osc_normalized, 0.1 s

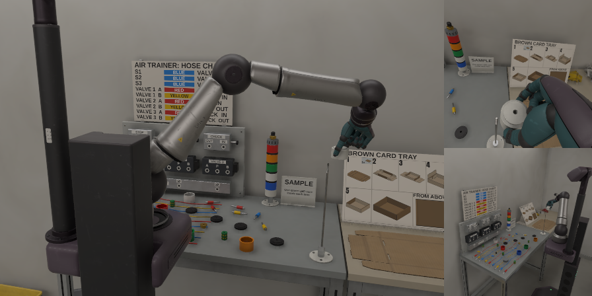R 369 -504 369, 18 39 -90, 90 -43 0, 31, tips 15 14 125, 15 75 126, 6 44 69, -10 41 61, -21 40 55. Base. Camera -793 -395 641, 95 21 -24, 22 -98 1

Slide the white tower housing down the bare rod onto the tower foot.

[0.000, 0.000, 0.000, 0.000, 0.000, 0.000, 0.68, 0.000, 0.000, 0.000, 0.000, 0.000, 0.000, 0.000, 0.000, 0.000, 0.000, 0.000, 0.000, 0.000, 0.000, 0.000, 0.000, 0.000, 0.000]
